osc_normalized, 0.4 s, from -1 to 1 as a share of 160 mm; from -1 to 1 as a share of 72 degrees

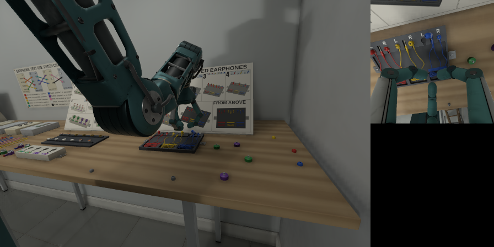R 307 372 64, 0 1 -100, 28 -96 0, 22, tips 0 -19 136, 17 10 137, -17 10 136. Base. Camera 195 -172 255, 20 93 -30, 97 -24 -10

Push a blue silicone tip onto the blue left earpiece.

[0.077, -0.027, -0.138, 0.000, 0.000, 0.000, 0.70, 0.000, 0.000, 0.000, 0.000, 0.000, 0.000, 0.000, 0.000, 0.000, 0.000, 0.000, 0.000]
